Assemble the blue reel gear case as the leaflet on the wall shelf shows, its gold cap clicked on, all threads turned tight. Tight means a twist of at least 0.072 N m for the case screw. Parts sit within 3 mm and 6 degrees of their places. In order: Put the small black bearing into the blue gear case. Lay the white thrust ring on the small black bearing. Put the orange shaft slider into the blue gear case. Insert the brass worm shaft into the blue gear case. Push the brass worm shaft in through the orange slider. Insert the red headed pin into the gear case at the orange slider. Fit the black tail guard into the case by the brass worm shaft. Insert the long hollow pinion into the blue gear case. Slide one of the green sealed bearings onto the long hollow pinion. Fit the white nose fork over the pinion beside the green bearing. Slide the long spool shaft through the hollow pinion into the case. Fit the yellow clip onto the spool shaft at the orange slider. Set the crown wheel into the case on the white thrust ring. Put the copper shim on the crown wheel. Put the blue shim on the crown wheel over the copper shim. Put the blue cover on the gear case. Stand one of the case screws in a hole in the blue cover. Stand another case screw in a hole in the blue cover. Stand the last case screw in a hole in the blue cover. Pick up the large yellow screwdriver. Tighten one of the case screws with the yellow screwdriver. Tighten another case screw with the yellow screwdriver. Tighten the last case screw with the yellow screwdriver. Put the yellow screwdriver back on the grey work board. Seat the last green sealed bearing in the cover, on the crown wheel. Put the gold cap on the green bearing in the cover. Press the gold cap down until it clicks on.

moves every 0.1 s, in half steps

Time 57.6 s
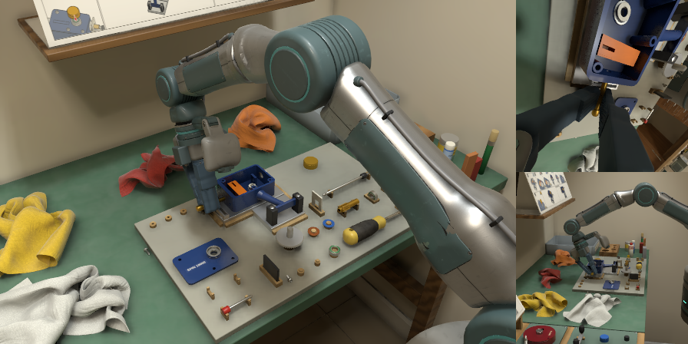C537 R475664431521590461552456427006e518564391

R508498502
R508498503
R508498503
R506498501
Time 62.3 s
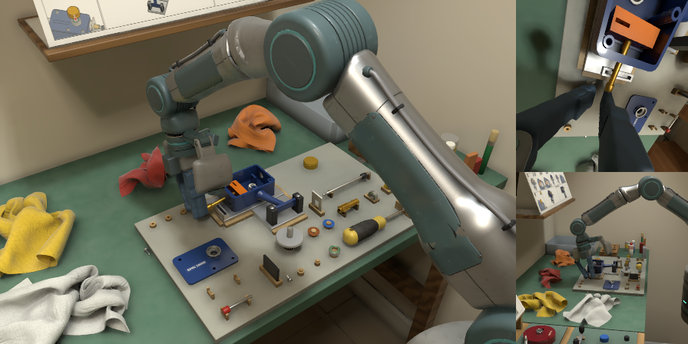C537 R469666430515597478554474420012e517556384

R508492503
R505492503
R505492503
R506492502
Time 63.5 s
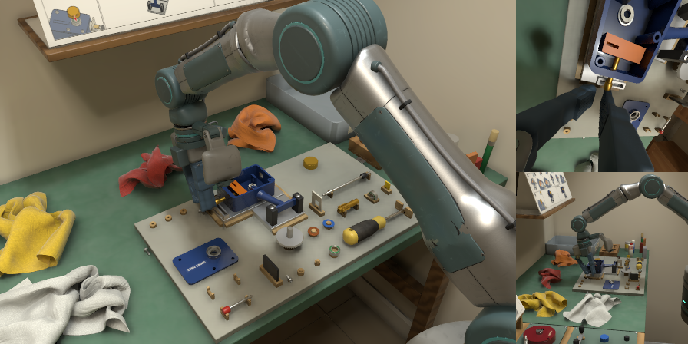C537 R473663432514597478554474420012e520554385

R506496502
R506496502
hold
R506498502
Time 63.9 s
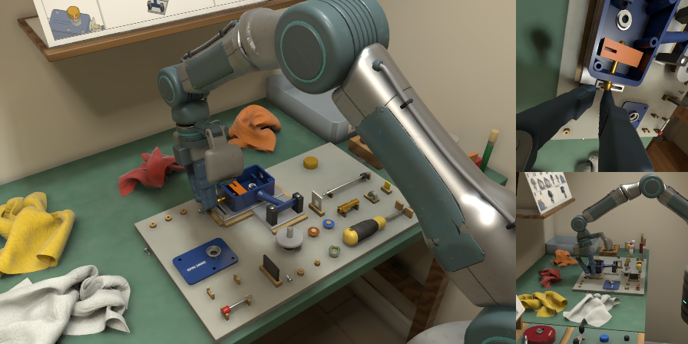C537 R474663433515597478554474420012e520554385

R506498502
R506496502
R504496500
R504496500
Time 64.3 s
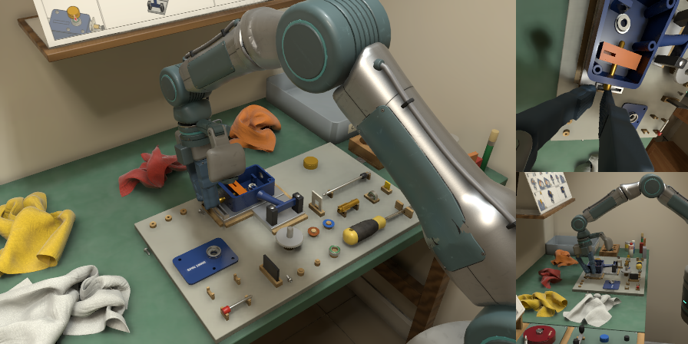C537 R475663434515597478554474420012e521554385

R504498500
R504498500
R504498500
R504496500
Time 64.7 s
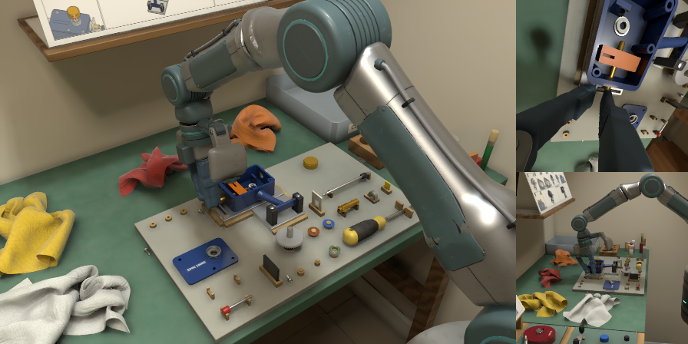C537 R475663434515597478554474420012e521554385

R504496500
R504496500
R506498502
hold
R503498499
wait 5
R501496498
R498494496
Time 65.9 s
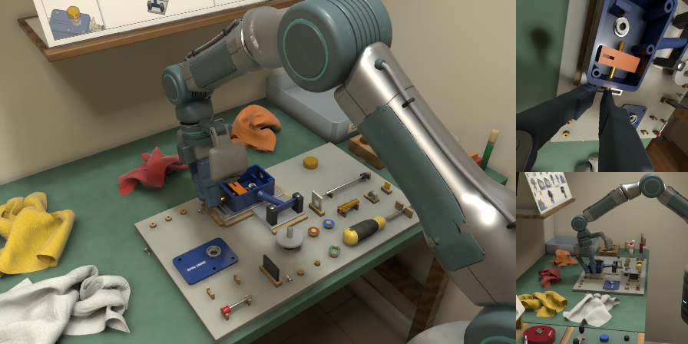C537 R475663434514597478554474420012e521554385

R496488495
R495478492
R496470495
R498466496
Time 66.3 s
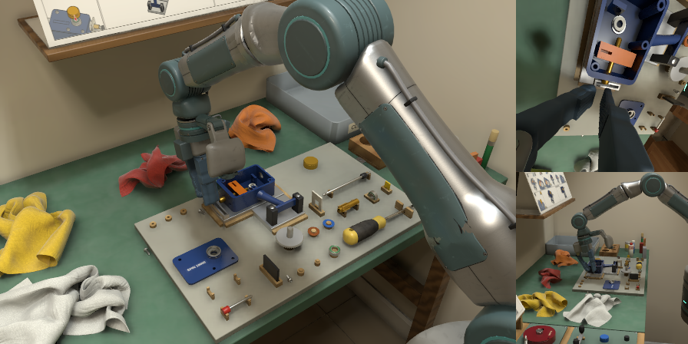C537 R474660433515597478554474420012e521552384

R501472498
R501480498
hold
hold
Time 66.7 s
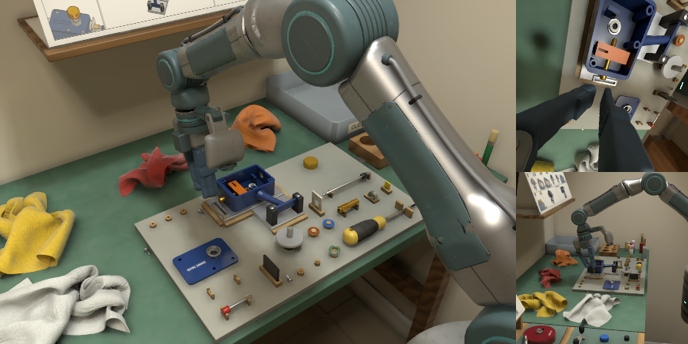C537 R474655433514597478554474420012e522551383

hold
hold
hold
R508500484500500500503
R518502464500500500503
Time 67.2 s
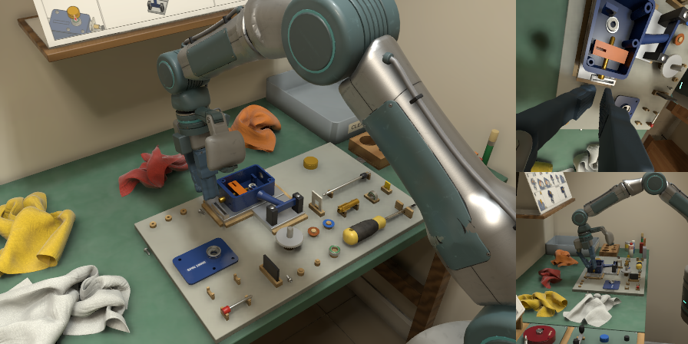C537 R475656431515596478554474420012e522550383

R534504436498500499503
R545508410497500498494
R552512396
R554514392499500497500
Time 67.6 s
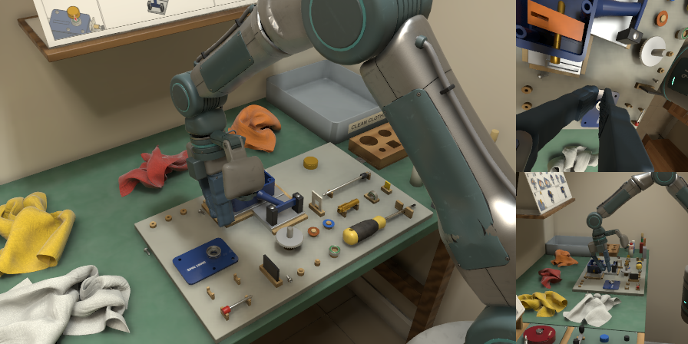C537 R484658413515596477554473420008e527540374

R555512391497500498500
R555512391495500497500
R553512394
R550512402497500498500
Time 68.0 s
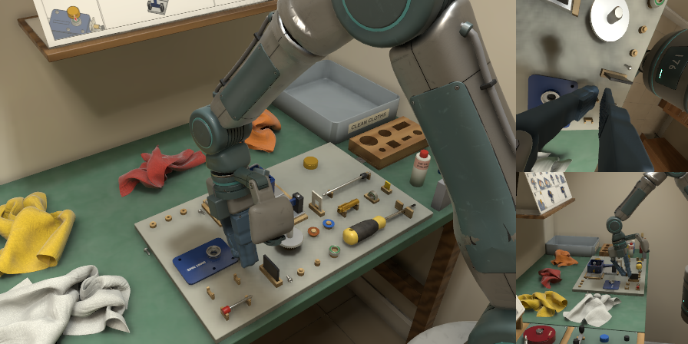C537 R495661390517596476553471421008e532531364

R537510426497500498500
R523506456
R511502479
hold
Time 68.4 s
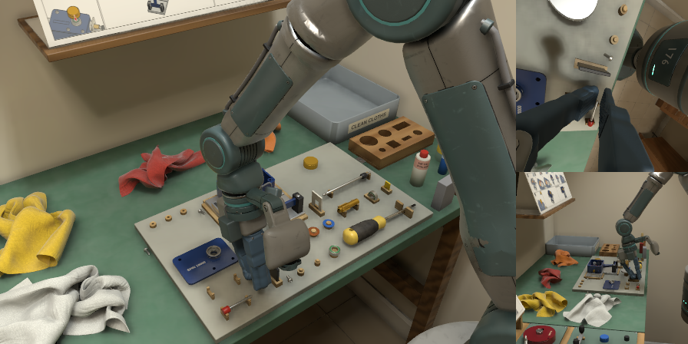C537 R500663382518595475553469421008e534527359

hold
hold
hold
R502502501
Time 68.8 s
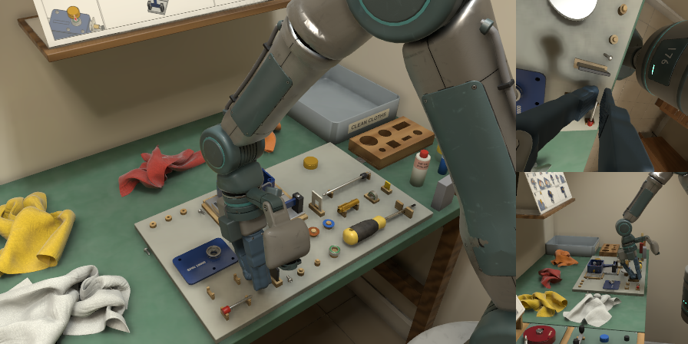C537 R500663382518595474553469421008e534527359

R502508501
R502518501
R500524500
R499524497
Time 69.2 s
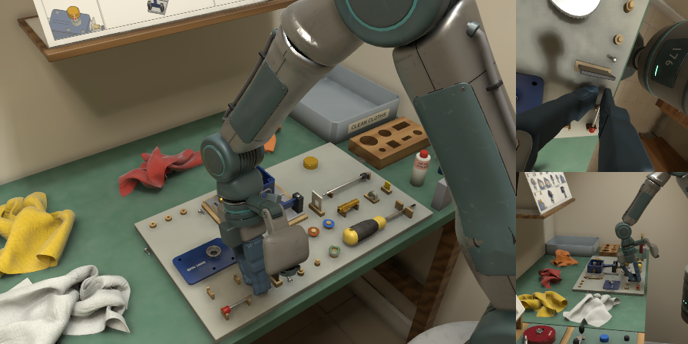C537 R500667382518595474553469421008e532529361

R497516498499500502500
R496508495
R494502494
R493498493
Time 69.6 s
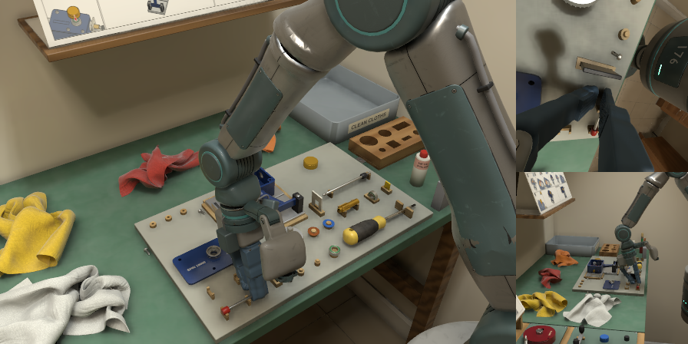C537 R498669381517595474553469421008e530531362

R493498493
R496498495
hold
hold
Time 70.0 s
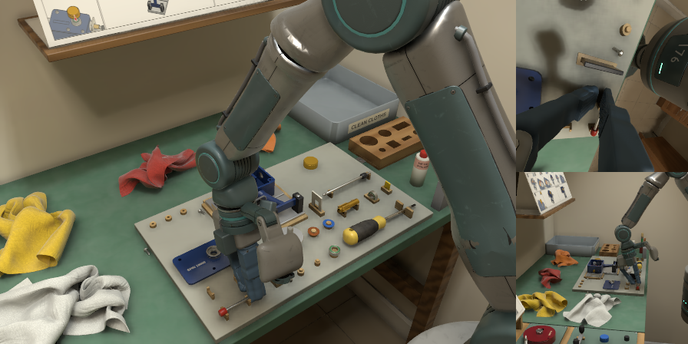C537 R497669381517595474553469421008e529531362

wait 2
R501496498
R501494498
R503492499
R503484499
R504480500
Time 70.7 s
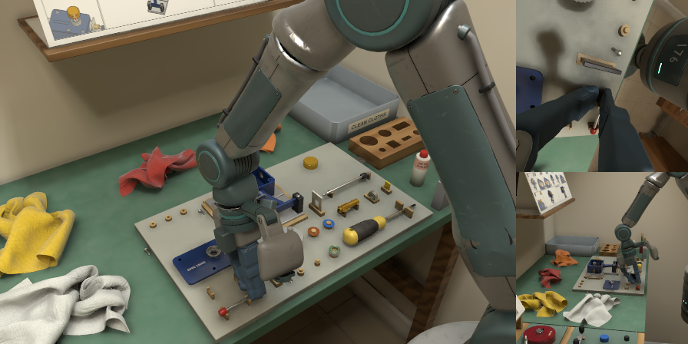C537 R498668381517595474553469421008e530530361

R504480500
R502486501
R502492501
hold
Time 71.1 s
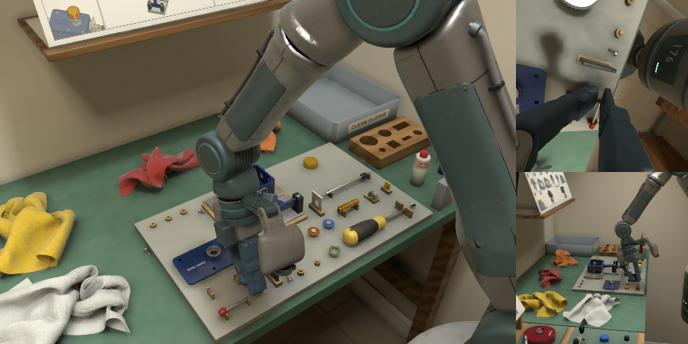C537 R498665381517595474553469421008e532529360

hold
R501498498
R501496498500500500506
R498492496
R490486489500500500508
R471482470498500499500
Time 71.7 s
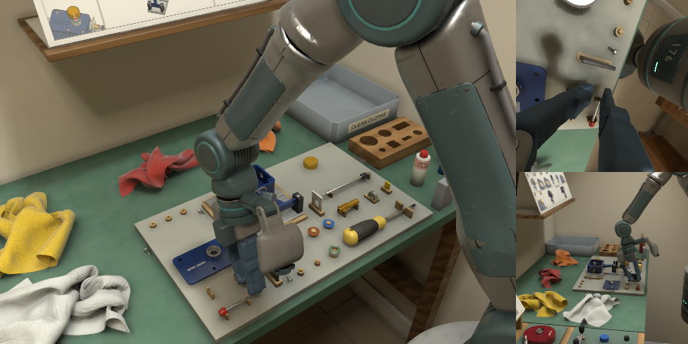C537 R497664381517595474553469421016e532528359

R453482451
R438488440497500498500
R438496440497500498500
R454502457497500498500
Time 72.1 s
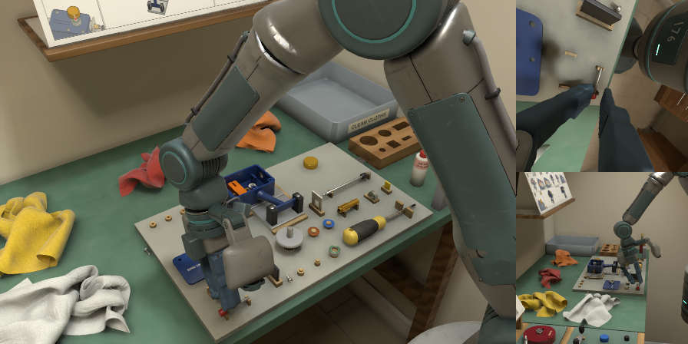C537 R485662369519594472553466422016e526529354

R475504472
hold
R499498497
hold
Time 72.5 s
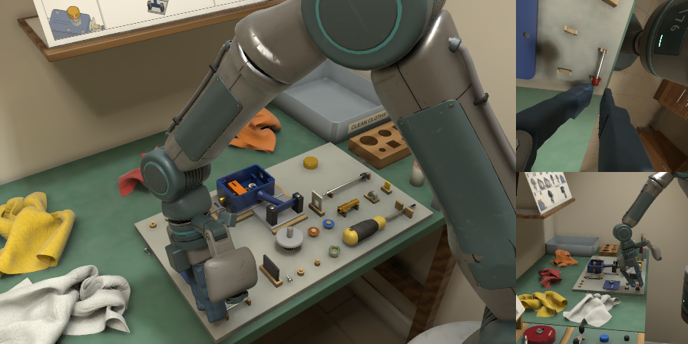C537 R482663366520594472552465422016e524531353

hold
R503498499
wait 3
R503502499
R503508499
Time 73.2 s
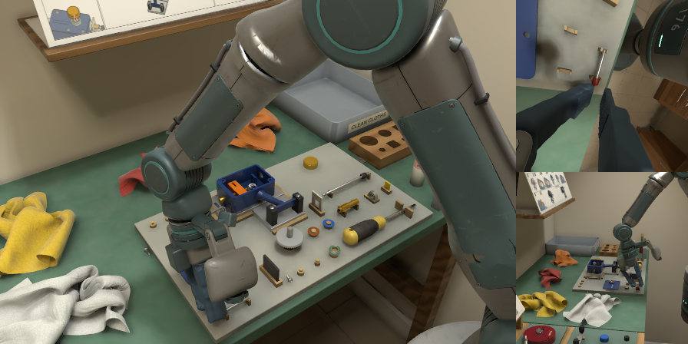C537 R482663366520594471553465422016e524531353

R502518501
R502524501
R502522501
R502516501
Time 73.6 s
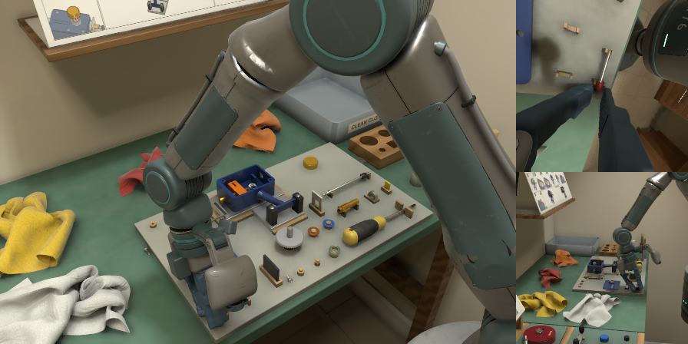C537 R482668366520594471553465422016e521533354

R502508501
R502502501
hold
R502498501499500502493
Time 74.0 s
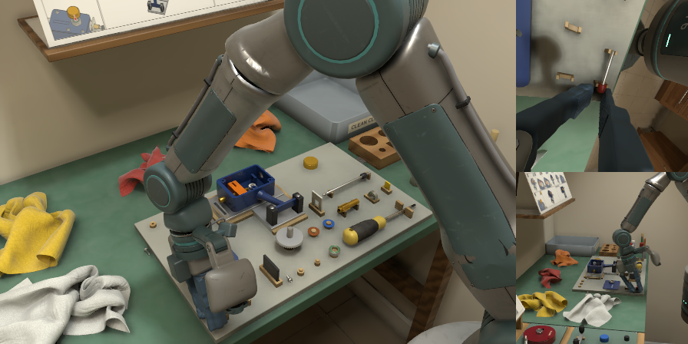C537 R481669366520594471553465422016e520534355

hold
R503498499500500500500
hold
hold
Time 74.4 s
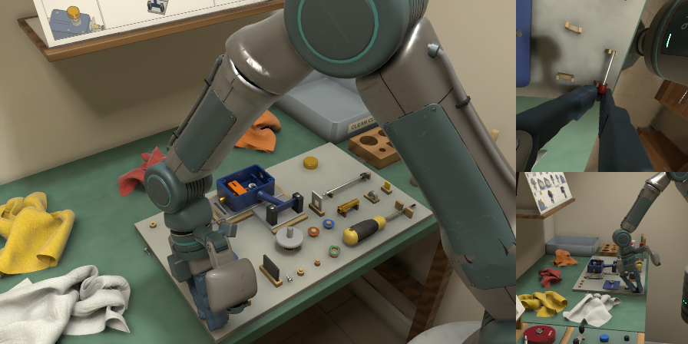C537 R481669366519594471553465422010e520534355

hold
R503492499
R502486501
R501478506
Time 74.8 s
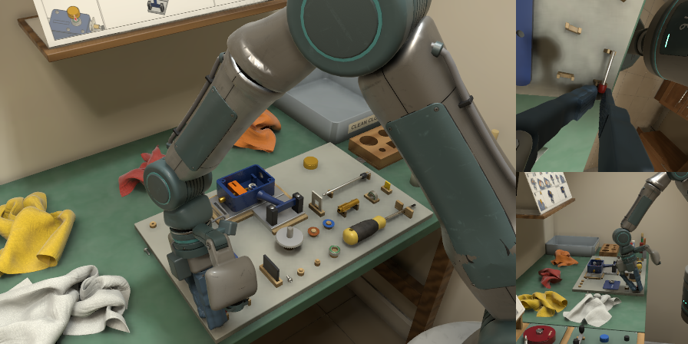C537 R481667367519594471553465422010e521533355

R499470516
R492470542
R484478570
R478490595
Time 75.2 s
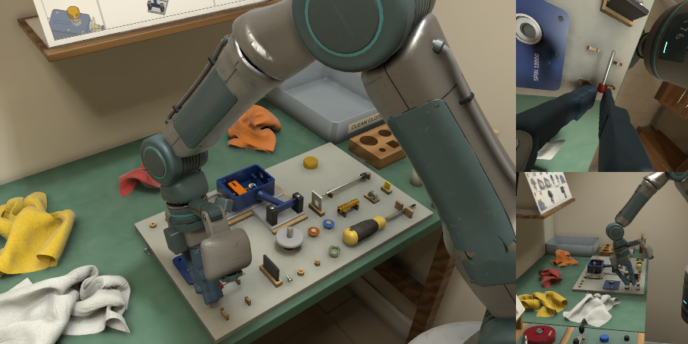C537 R479663377519594471553465422010e522533358

R476494610
R476496614
R477496613
R475496612
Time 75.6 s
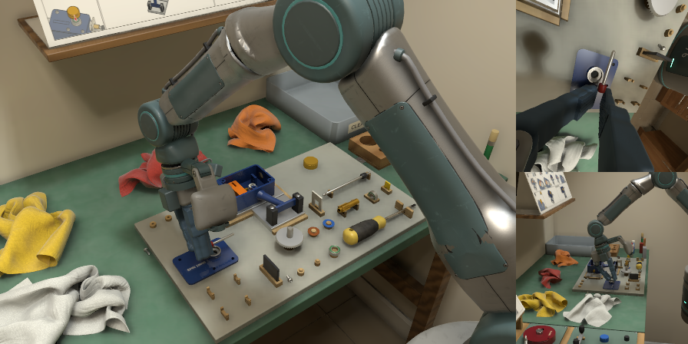C537 R473662401519593470552465423010e519542370

R477496608
R484500594
R491506572
R499508544
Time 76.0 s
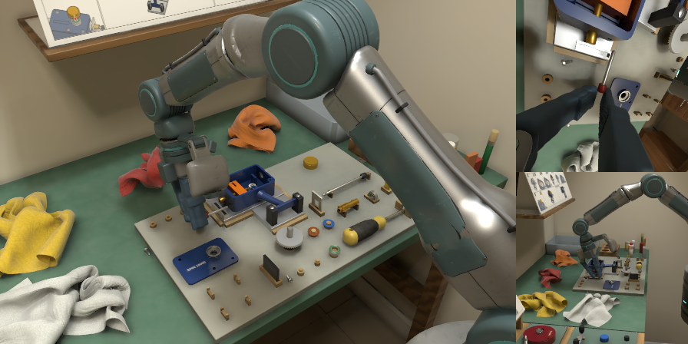C537 R470663418519593470552465423010e516553380

R504506519
hold
R503500499
hold
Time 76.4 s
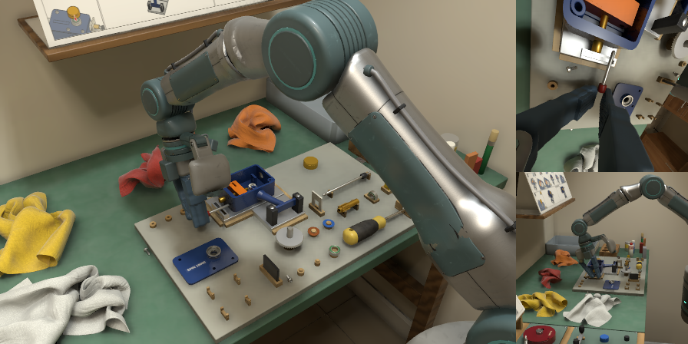C537 R470664421519594471553465422010e516555382

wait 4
R503496499
R504496500
hold
hold
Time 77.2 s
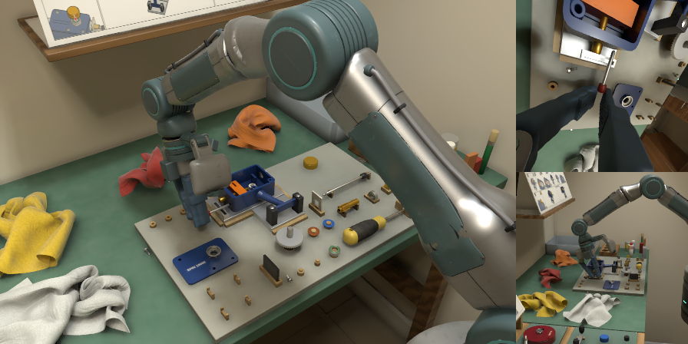C537 R471664421519594471553465422010e516555382

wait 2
R503498499
R504498500
R506498501
hold
R504496500
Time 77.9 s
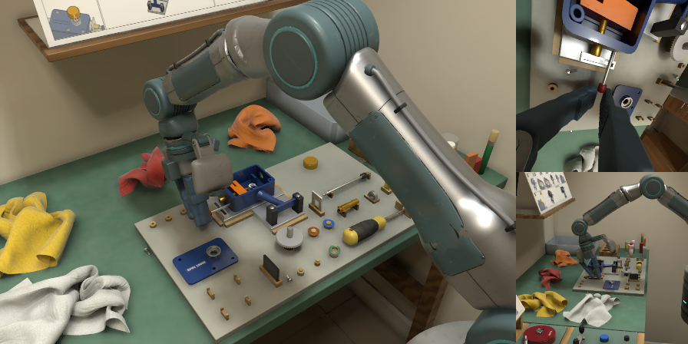C537 R471664421519594471553465422010e517554382

R504496500
R504498500
R504498500
R504498500
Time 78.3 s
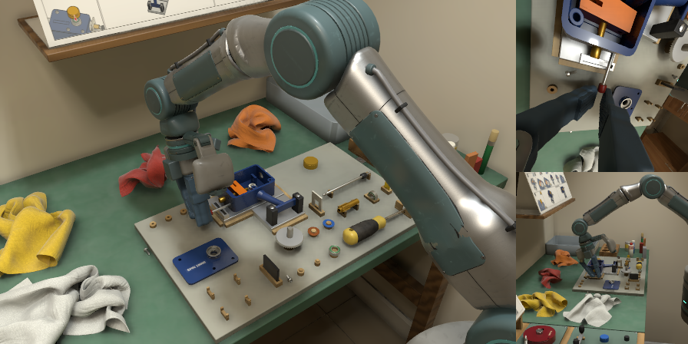C537 R472664422519594471553465422010e517554382

R506496501
R506498501
R506498501
R508498503
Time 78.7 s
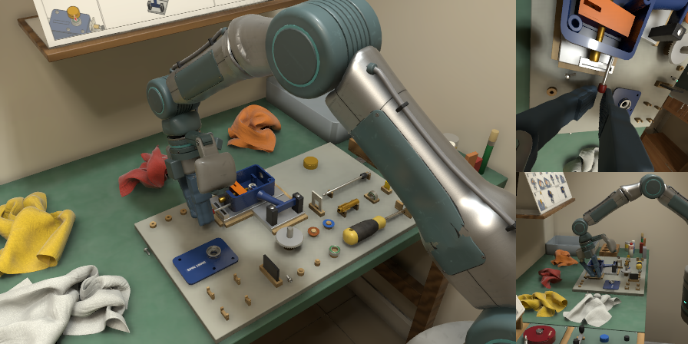C537 R473664422519594471553465422010e518554382

R507496504
R507496504
R506498501
R508498503
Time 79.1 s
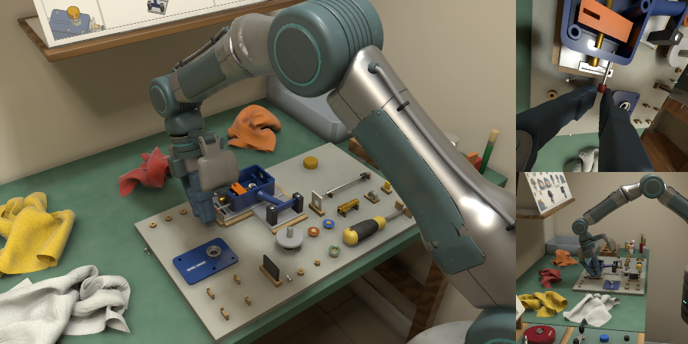C537 R474664423519594471553465422010e518554383

R508498503
R508498503
R506498501
R506496501
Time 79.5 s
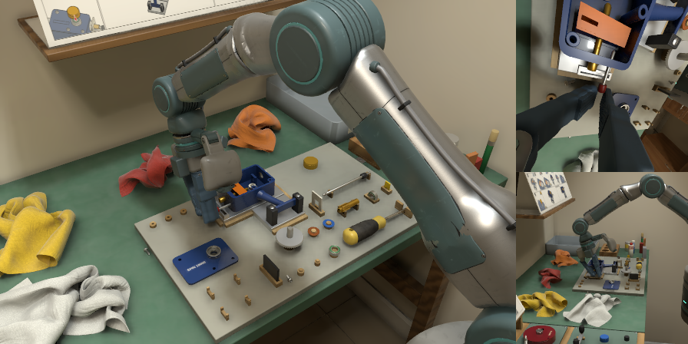C537 R475664424519594471553465422010e519554383

R508496503
R508498503
R508498503
R506498501
